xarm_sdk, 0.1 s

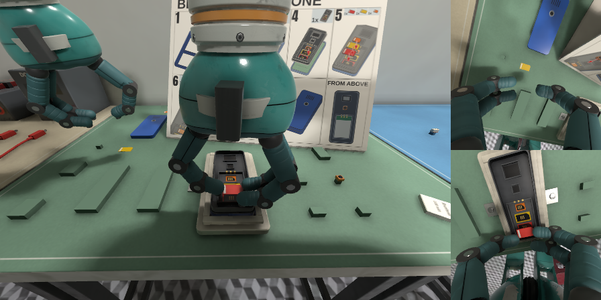R 317 54 36, 0 0 -100, 14 -99 0, 16, tips 0 -18 129, 12 18 131, -12 13 129. L 378 293 76, 19 4 -98, 56 -82 8, 27, tips 0 23 129, 12 -22 131, -12 -21 130. Base. Head 17 34. Camera 192 25 188, 79 24 -56, 29 -96 0
right.set_servo_cartesian([317.4, 54.0, 36.3, -179.9, 0.2, 8.2])
right.set_gripper_position(111)
right.move_thumb(0.0, -18.4, 129.3)
right.move_index(11.5, 17.5, 130.9)
right.move_middle(-11.5, 12.8, 129.5)
left.set_servo_cartesian([377.6, 293.0, 75.9, 175.3, -10.3, 35.1])
left.set_gripper_position(185)
left.move_thumb(0.0, 23.1, 129.1)
left.move_index(11.5, -21.5, 131.0)
left.move_middle(-11.5, -21.4, 130.4)
base.move(0.0, 0.0, 0.0)
head.move(16.7, 34.3)

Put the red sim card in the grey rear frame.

right.set_servo_cartesian([317.4, 54.0, 32.3, -179.9, 0.2, 8.2])
right.set_gripper_position(10)
right.move_thumb(0.0, -16.0, 128.0)
right.move_index(11.5, 12.6, 128.9)
right.move_middle(-11.5, 13.6, 129.6)
left.set_servo_cartesian([377.7, 292.9, 76.1, 175.3, -10.3, 35.0])
left.set_gripper_position(186)
left.move_thumb(0.0, 23.1, 129.0)
left.move_index(11.5, -22.1, 130.4)
left.move_middle(-11.5, -21.2, 130.4)
base.move(0.0, -0.1, 0.0)
